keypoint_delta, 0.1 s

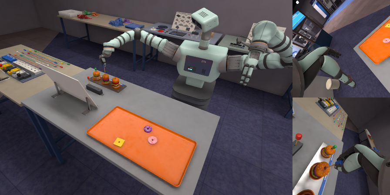R -322 602 1207, 2 100 2, -67 0 74, 9, tips 13 28 104, 17 50 105, 4 49 105. L 438 341 614, 0 100 0, 45 0 89, 81, tips 13 10 103, 18 -89 104, 3 -90 105. Base. Camera 782, 2 61 80, 100 -4 0

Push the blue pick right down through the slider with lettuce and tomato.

R501505500492500506504500493t502513496i499488496m500498499 L500500500 B500500500
